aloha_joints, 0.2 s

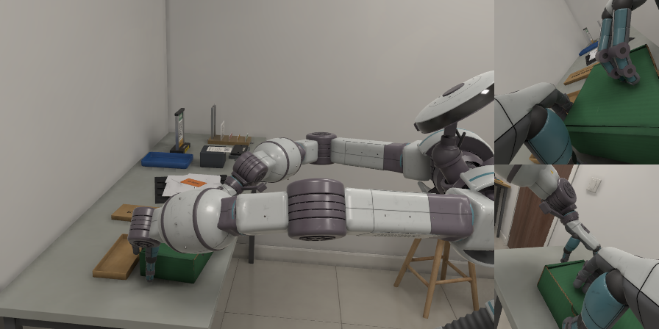R joints 118 38 -82 104 57 -49 46, 830 29 86, 14 24 -96, 84 49 24, 57, tips 22 20 153, 29 97 154, 6 97 155. L joints 140 29 -128 62 -12 37 110, 980 119 44, 11 -22 -97, -48 84 -25, 92, tips 21 -2 153, 30 -114 155, 6 -114 154. Torso joints 281. Base. Camera 555 1343 764, 11 -94 -32, -99 -13 3
[2.440, 0.506, -2.231, 1.085, -0.202, 0.639, 1.920, 0.77, 0.021, -0.002, 0.153, 0.030, -0.114, 0.155, 0.006, -0.114, 0.154, 2.057, 0.671, -1.427, 1.810, 0.999, -0.862, 0.794, 0.48, 0.022, 0.020, 0.153, 0.029, 0.097, 0.154, 0.006, 0.097, 0.155, 0.281, 0.000, 0.000, 0.000]

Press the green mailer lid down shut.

[2.454, 0.503, -2.232, 1.078, -0.203, 0.653, 1.930, 0.78, 0.021, -0.002, 0.153, 0.030, -0.114, 0.155, 0.006, -0.115, 0.154, 2.072, 0.669, -1.417, 1.806, 1.033, -0.878, 0.783, 0.47, 0.022, 0.019, 0.153, 0.029, 0.098, 0.154, 0.005, 0.095, 0.155, 0.281, 0.000, 0.000, 0.000]
